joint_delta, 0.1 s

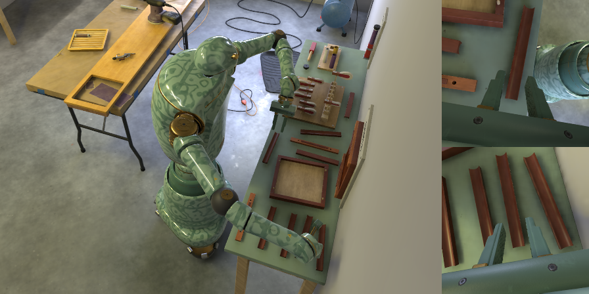R joints 95 47 -92 42 -88 101 -128, 612 -392 71, 3 52 -85, 100 -4 1, 31. L joints 91 62 -93 131 -105 64 -46, 382 135 71, -2 -53 -85, -100 5 -1, 31. Torso joints 256. Camera 534 -1089 1361, -21 61 -76, 94 33 0

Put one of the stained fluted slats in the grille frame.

L499494494500483505509500
